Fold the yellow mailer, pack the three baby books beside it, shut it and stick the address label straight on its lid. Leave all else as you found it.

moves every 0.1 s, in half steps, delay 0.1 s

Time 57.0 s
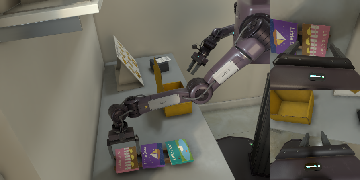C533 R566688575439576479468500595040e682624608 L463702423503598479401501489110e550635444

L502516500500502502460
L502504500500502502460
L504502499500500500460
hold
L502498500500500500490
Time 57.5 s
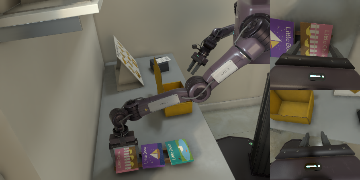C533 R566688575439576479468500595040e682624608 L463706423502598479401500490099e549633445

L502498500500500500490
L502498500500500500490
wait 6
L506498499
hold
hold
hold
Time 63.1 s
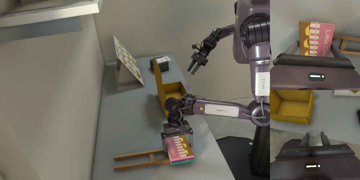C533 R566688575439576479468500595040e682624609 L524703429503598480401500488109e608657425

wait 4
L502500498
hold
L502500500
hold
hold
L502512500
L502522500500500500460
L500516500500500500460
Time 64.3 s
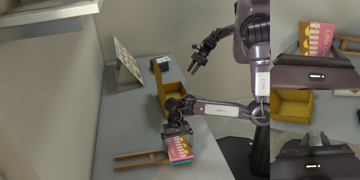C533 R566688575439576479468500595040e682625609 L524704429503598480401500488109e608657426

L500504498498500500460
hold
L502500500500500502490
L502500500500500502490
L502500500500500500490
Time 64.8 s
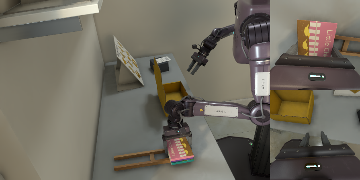C533 R566688575439576479468500595040e682625609 L524707429503598479401500488100e608657427

hold
hold
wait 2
R502496500 L502496498
R502486500e498488502 L502486498e497488497
R502472500e498474500 L502472500e497472497
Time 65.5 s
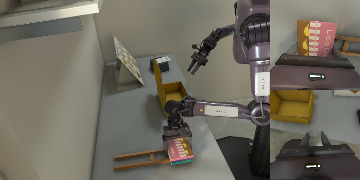C533 R566688575439576479468500595040e682624609 L524706429503598479401500488100e608657427

R502460500e498464500 L500458500e497460497
R502452500e498458502 L500448500e496456493
R502450500e498456502 L500444500e496456493
R502452500e498458502 L502450500e497456495
R502456500e498460502 L502456500e498458498
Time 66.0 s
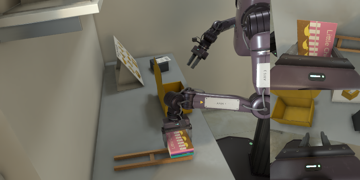C533 R566675575439576479468500595040e682614609 L524694429503598479401500488100e608647426

R502460500e498460500 L502458500e500460500
R502460500e498460500 L502458500e498460500
R502460500e498460500 L502458500e498460498
R502458500e498460500 L502456500e498460498
R502460500e498462500 L502458500e498460500
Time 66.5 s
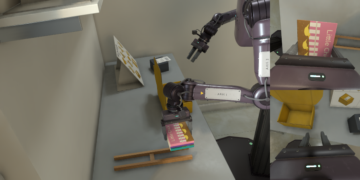C533 R566664575439576479468500595040e682603609 L524683429503598479401500488100e608636426

R502460500e498462500 L502458500e498460498
R502460500e500462500 L502458502e498460498
R502462500e500462500 L500460500e498460500
R504470501e500464498 L502466500e499462506
R502480502e499474496 L502478500e501472506
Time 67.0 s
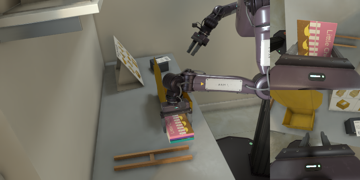C533 R566653575439576479468500595040e682592609 L524672429503598479401500488100e608625426

R502492500
hold
hold
hold
hold
L519492547501504487500
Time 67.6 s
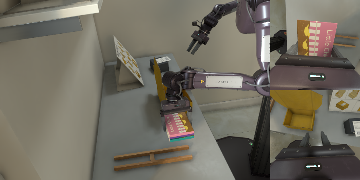C533 R566652575439576479468500595040e682588609 L524671429503598480401500488100e608621427

L534490595501510475500
L536488607500514473500
L534490605501518477500e472506521
L532490606504530489500e490510529
L530488608504542501500
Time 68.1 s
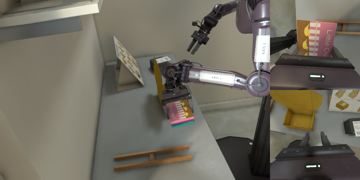C533 R566652575439576479468500595040e682588609 L531669451518596478402518498100e601621426

L525488601507550511500
L519492592508552519500
L518492588509554523500
L514492581509552523500
L509494551505534515500
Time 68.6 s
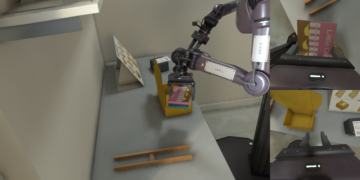C533 R566652575439576479468500595040e682588609 L537667478497598479410507544100e601621426

L504496518503512505500
hold
hold
hold
L502496500
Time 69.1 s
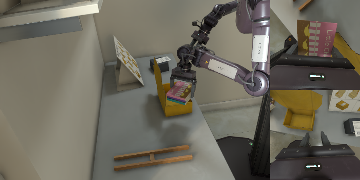C533 R566652575439576479468500595040e682588609 L538667485488598483418500557100e601620425

B500497503
B502488512
B505475524
B508462535
B509455542
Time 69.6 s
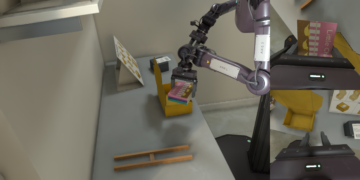C533 R563652577440576477463499593040e678588615 L540667486489598483415499552100e604620429

B509453544
B509456541
B507464534
B505476523
B502490510
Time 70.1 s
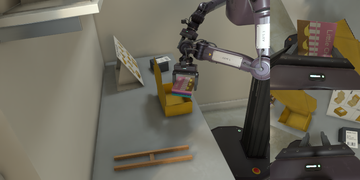C533 R553652591444576467449500586040e661589644 L544667497492598480408500539100e617620449

hold
hold
hold
hold
hold
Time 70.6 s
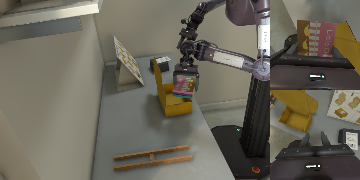C533 R553652589444576467449499586040e659589647 L545667496492598481408500538100e618620451

hold
hold
hold
hold
L496518526484488488500
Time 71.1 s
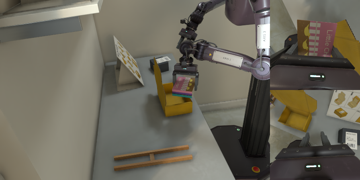C533 R553652590444576467449500586040e659588647 L544667496492598481408500538100e618620451

L489536556466476476500
L479542572466470478500
L477544580478468488500
L479544584498464504500
L479546582516464520500
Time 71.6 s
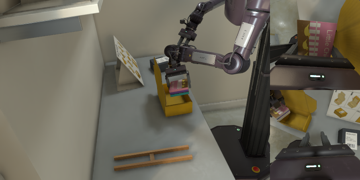C533 R552652591445576467449500586040e659589647 L539678514514591460403520511100e595621469

L479550570524468528500
L481556558524472528500
L484560536516484520500
L490562512508494510500
L494560500
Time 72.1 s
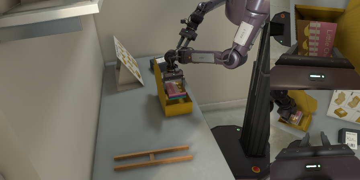C533 R553652590444576467449500586040e659588647 L534694529503598478401501489100e599623485

L496556498
L498552496
L500544496
L502528498
L502516498500500500510e494498502
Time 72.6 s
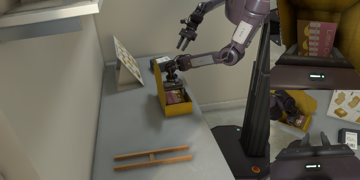C533 R553652590444576467449500586040e659588647 L533709529502598479401500489100e599622493

L502506498500500500508
hold
L502498498
hold
hold
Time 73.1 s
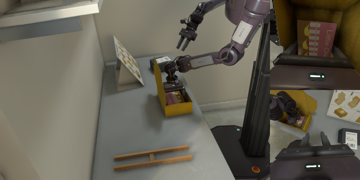C533 R553652590444576467449500586040e659588647 L533711529502598479401500489108e599622493

hold
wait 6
R486500486508486500500 L504456498
R468502476516474502500 L506414498
R460502474520470502500 L508402498
R462502474520470500500 L510402492500504502460
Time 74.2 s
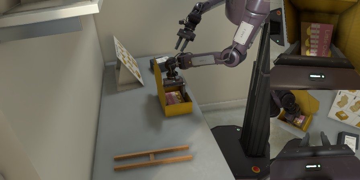C533 R549652588447578466440494580040e651591649 L534701529502598479401500489108e600623489

R464500476520470500500 L516404470498528514460
R464500474520470502500 L523408448494554526460
R464500472520470502500 L533412434494572532500
R466500472520470500500 L533416432492580534460
R464500474520470500500 L525426434490584532460
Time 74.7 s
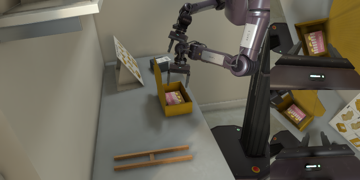C533 R538653581456584468420480557040e630600648 L538676520477596481405482525085e603621458

R460502476520470500500 L513438440486586526470
R460502478520470502500 L497456450480588518500e557446411
R462500478520470502500 L480472458474588514500e577468449
R464500478520470500500 L474484462470588512500
R464500476518470500500e426492471 L474488462470588510500
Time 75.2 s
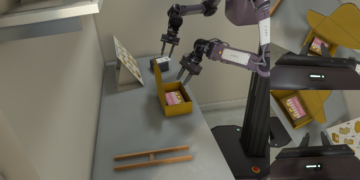C533 R526654575464590473408472527040e608605640 L539661505448586500460475588040e614606428

R462502476518470502500e424478479 L474488462470588510500
R462502478520472502500e426474481 L476490462470586510500
R466506482518476502500e438476481 L476490460470586510500
R472512484512482502500e456484479 L476488460470586510500
R482518488506488500500 L478488462470586508500
